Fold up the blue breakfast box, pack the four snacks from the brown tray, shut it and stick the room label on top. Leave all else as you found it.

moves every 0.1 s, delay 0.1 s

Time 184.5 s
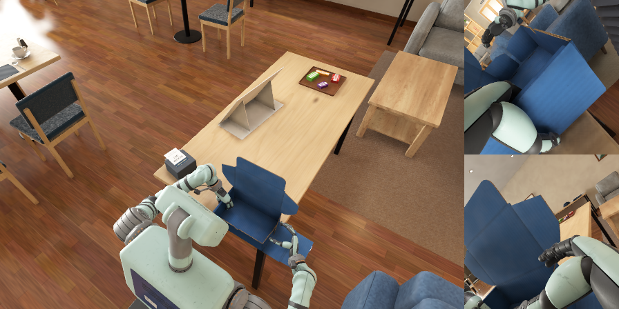C550 R545773372421507561560491579069t513499605i518580606m504580605e537794262 L490797415503600498417503555028t513483604i517442605m504442605e409781406

Lt500502500m500495500
R500498499
R505497491499501499500 L499494499
R513497480498502497500 L498487500
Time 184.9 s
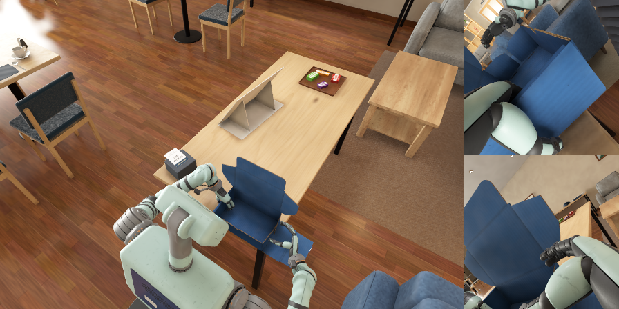C550 R547773369422509562561491579074t513496604i518583605m504583605e538794260 L490795415503600498417503555032t513484604i518439605m504439605e409781407

R520496471497502496500 L498479500500500499500
R525495465496503495500 L499472499499499498500
R526495464496503495500e503484473 L499466500497498497500e500488512
R525496464496503495500e500486475 L498462500496498494500t500499500e499489510
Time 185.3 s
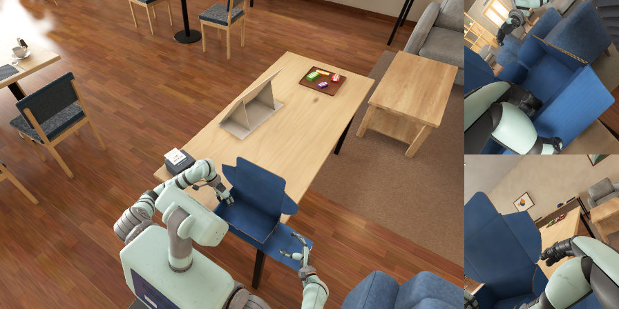C550 R556772356425517564564491577075t513496604i518583605m504583605e540787248 L490784415506600496416507554032t513484604i518439605m504439605e408775412

R513505464498503495500 L504468497496495494500t500495500i500504500m500504500e502494506
R497517464500503495500 L512480491497490495500
R488524464501504495500 L518490487498487496500i500504500m500504500
R486526464501504495500 L521495484499486497500t500497500i500504500m500504500
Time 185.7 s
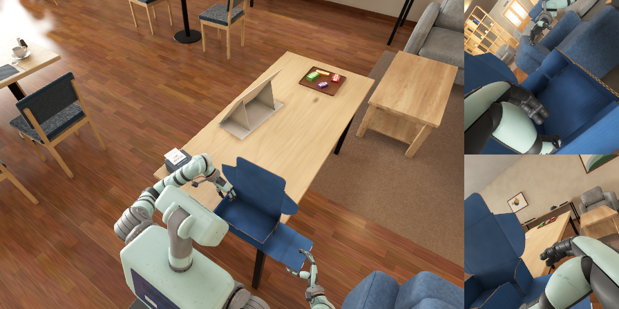C550 R558778340431524568567488573075t513496604i518583605m504583605e527784238 L495775412514599493410516542024t513479604i518443605m504443605e411775412

R487527468500503497500 L522506484499488498500t500497500i500504500m500504500
R489528473499503500500 L520520486500491499500i500504500m500504500e515521480
R494531484498502506500 L518528488500493499500t500497500i500504500m500504500
R498534495498501513500 L517532488500494500500t500497500i500504500m500504500
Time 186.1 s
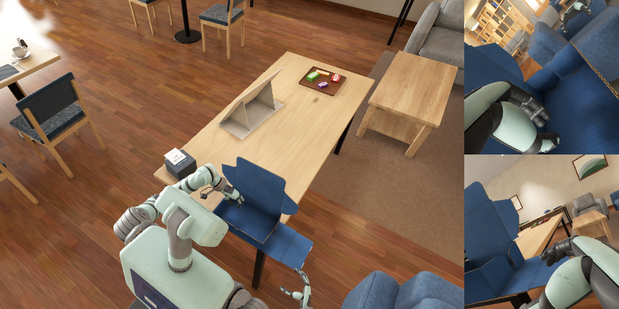C550 R553793329433522571571491570075t513496604i518583605m504583605e511783234 L505784405517598495405518526015t513476604i518448605m504448605e416783405

R500535501497500516500 L518534487500494500500t500497500i500504500m500504500
R501535502496500517500e504508510 L517534487501494499500t500497500i500504500m500504500e510521470
R500524501497500512500e502506508 L511523491501496500500t500497500i500504500m500504500e507515477
R499508500e501502503 L503509496t500496500i500505500m500504500
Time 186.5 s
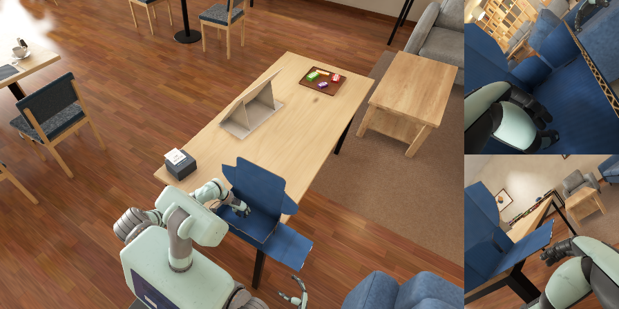C550 R554806330430510571571509570075t513496604i518583605m504583605e512786238 L512796401517599497403517520007t513472604i518453605m504453605e420790394

Re501500500 Li500505500m500505500
Lt499496500i500505500m500505500
L499499500t499496500
Lt500496500
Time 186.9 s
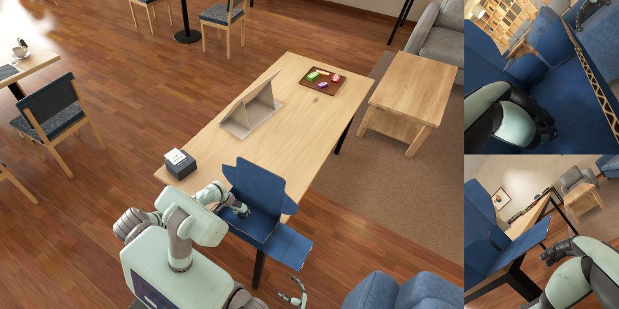C550 R554806330430510571571509570075t513496604i518583605m504583605e512786238 L512796401517599497403517520000t512468604i518457606m504458605e420791394

Lt500496500
L499499500t500496500
Lt500496499i500504499m500501500
Lt501488495i499509496m500504498
Lt501496498i500504498m500502499
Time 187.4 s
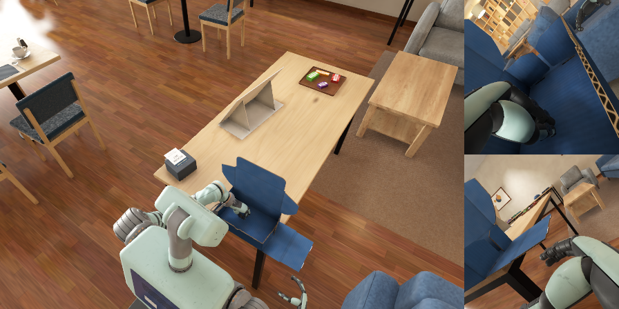C550 R554806330430510571571509570075t513496604i518583605m504583605e512786238 L512796401517599497403517520000t512465604i518458605m504459605e420791394

Lt501497499i500503499
R500499502 L499500500
R504499510500501500500 L498505499
R508499517 L498509499i499503499
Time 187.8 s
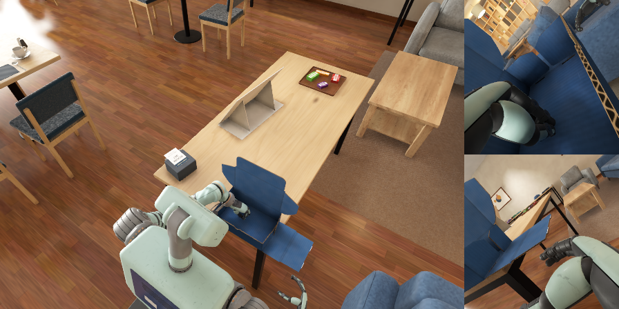C550 R555806332430510571572509569075t513496604i518583605m504583605e513787239 L512798401517599497403517520000t512466604i518458605m504459605e420791393

R508499520 L498509500500500499500
R507496517501500499500 L498509500t501495499i499504499
R504484509502500497500 L499509500t502485494i499511495m500505497
R501473504504500495500 L501509500t504477488i498518491m500508495
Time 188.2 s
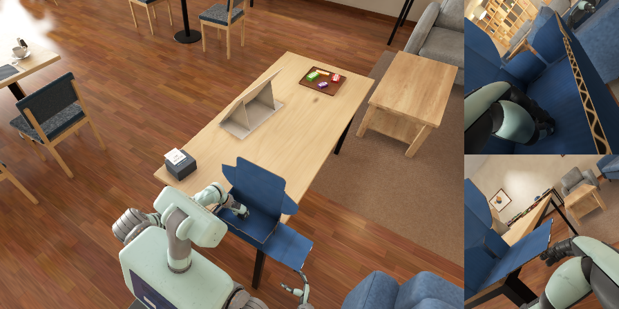C550 R558803338430511571572506569075t513496604i518583605m504583605e518789242 L511799401518598497404518520000t512463603i519458605m504459605e419792392

R499471503505499493500 Lt504476486i497519490m501510494
R498474504505498490500 Lt504478488i496516492m501508496
R497477505506498487500 Li497515492
R495479507506497485500 L499507502i498514492
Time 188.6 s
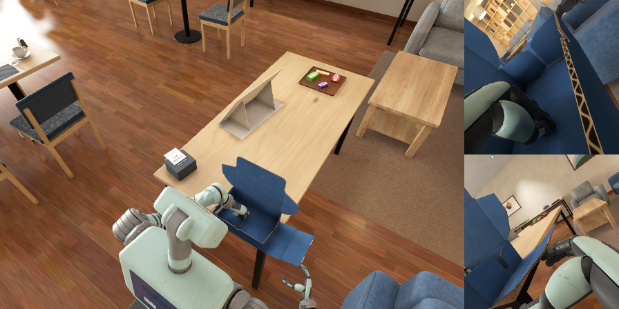C550 R557791340431517570569487571074t513496604i517582605m504583605e519789242 L511799401518598497404518520000t512459602i518463604m505460603e419792392

R495480508505497484500i501501500
R496481508506497484500 Lt504479488
R495484509507495485500
R494487509507494486500
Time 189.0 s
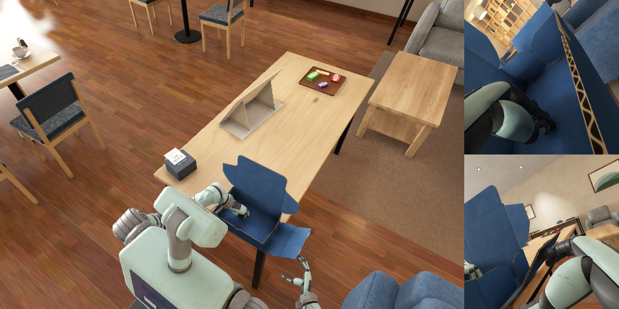C550 R555784344432528568558465573074t513496604i517583605m504583605e521791245 L511799401518598497404518520000t512459602i518462604m505460604e419792392

R494488509507494486500i501501500
R494489510507494486500
R494490510507493486500i501501500
R493489510508493486500i501501500e507506515
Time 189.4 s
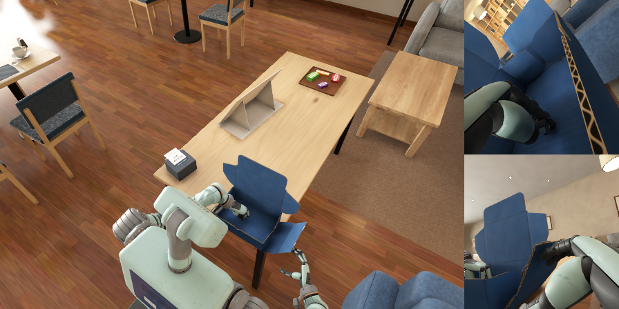C550 R552780348432536565541446573075t513496604i518583605m504583605e524793251 L511799401518598497404518520000t512459602i518462604m505460604e419792392

R493489509508493486500e506506515
R493490509507493486500
R494491511507493486500
R494492513507492487500
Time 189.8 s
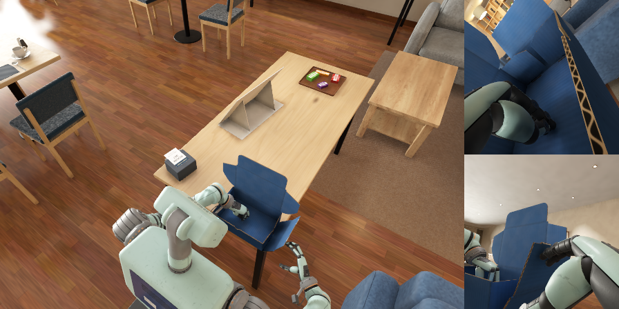C550 R549777352434543562520431569075t513496604i518583606m504583605e528795257 L511799401518598497404518520000t512459602i518462604m505460604e419792392

R493494514508491488500
R493495515508491488500
R493495515507491488500
R493494515508490488500
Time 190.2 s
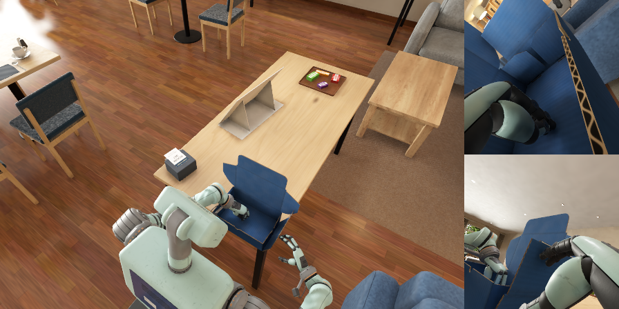C550 R547775358434547558500422563075t513496604i518583606m504583605e535796265 L511799401518598497404518520000t512459602i518462604m505460604e419792392

R493495515508490488500
R493495515507491488500
R493495515507491488500i499500499
R494496517507490489500
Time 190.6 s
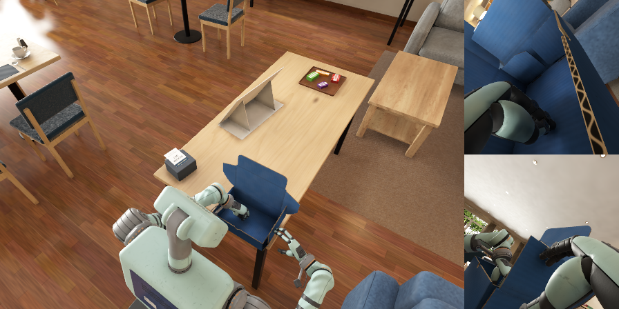C550 R544774364435553554476418551075t513496604i518583605m504583605e542796275 L511799401518598497404518520000t512459602i518462604m505460604e419792392

R496499522506490491500
R498502526505490492500e515495534
R499504527505489492500e514493535
R498504525504490493500
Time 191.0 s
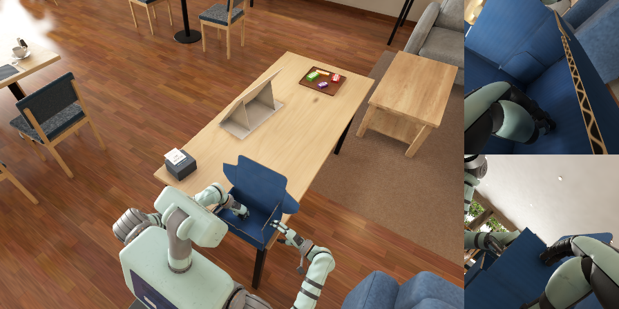C550 R543775375433557548458418538075t513496604i518583605m504583605e549793289 L511799401518598497404518520000t512459602i518462604m505460604e419792392

R495506520502493494500
R492507515500496495500i500500501
R491507510497499494500m499501500
R491506507495501492500
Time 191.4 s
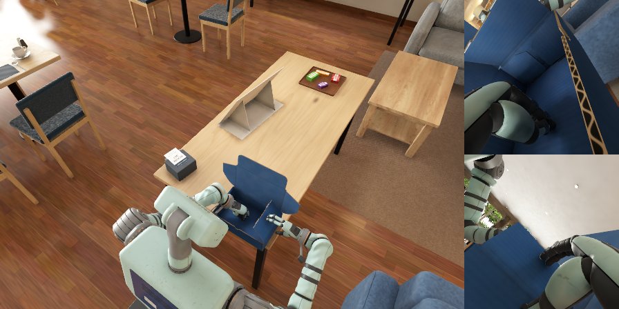C550 R540779382436563543447423535075t513496604i518584605m504583605e552791296 L511799401518598497404518520000t512459602i518462604m505460604e419792392

R492504505493501489500
R494502504492500489500
R497501502495500493500
Rm500500501
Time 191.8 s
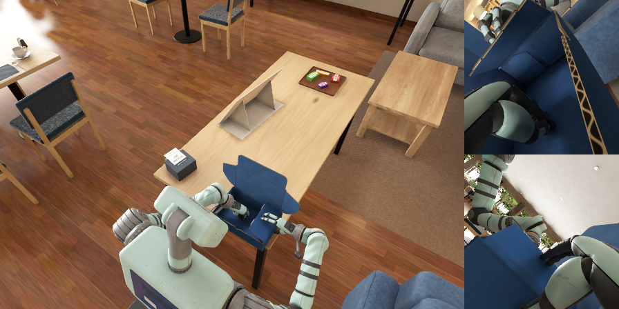C550 R539780383444574537438433541075t513496604i518583606m503584605e555789297 L511799401518598497404518520000t512459602i518462604m505460604e419792392

hold
Rm500499501
R499500501499500498500t500505500i500497500m500496500
R497502502495500492500t500506500i500496500
R497505503491500487500i500496500m500496500
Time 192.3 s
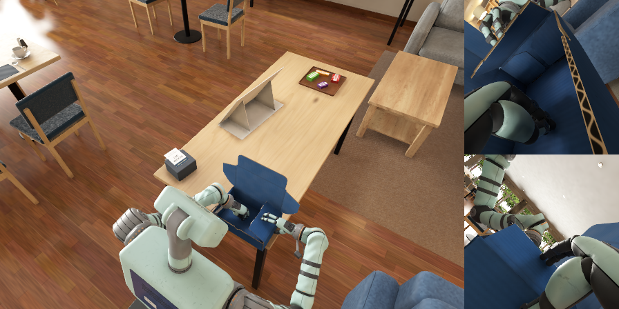C550 R538780383446576536436435542072t513498604i518582606m503583605e556788297 L511799401518598497404518520000t512459602i518462604m505460604e419792392

R497506502490500485500t500505500i500496500m500495500e512490506
R497506502490500484500t500506500i500495500m500495500e512490508
R498506502490500485500m500495500
R499506501490500485500t499500500i500495500m500495500
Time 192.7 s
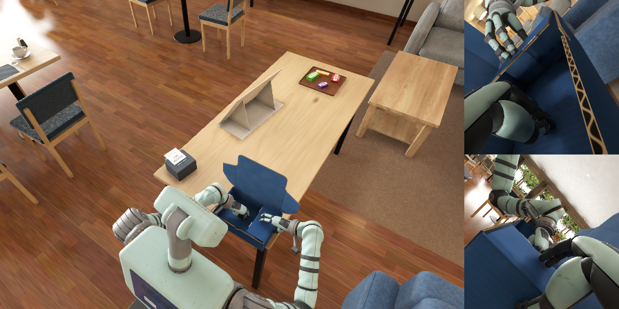C550 R538784383468592521423462551060t513505604i518578605m503579605e562783300 L511799401518598497404518520000t512459602i518462604m505460604e419792392

R499506501490500485500t500501500i500499500m501500500
R499506501490500485500t500507500i500496500m500499500
R499506500490500485500
R500507500491500487500t500508500i500496500m500497500
